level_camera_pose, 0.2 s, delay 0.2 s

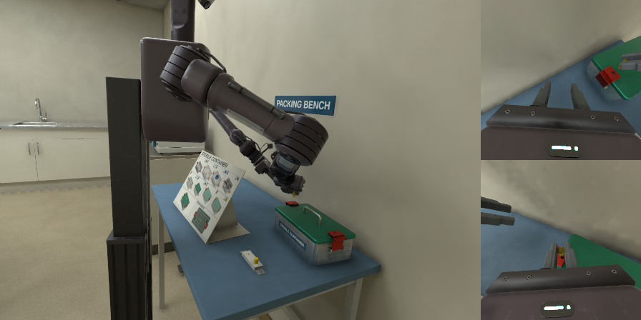R 248 346 1014, 43 64 63, 83 0 -56, 14. L 199 348 1179, 72 67 -15, -20 0 -98, 40. Base. Camera 506, 1 22 98, 100 -6 0
R562586503543564563583500444014 L550587545572567485480500402040 B500500500

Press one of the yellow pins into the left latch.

R562592503543564563583500444000
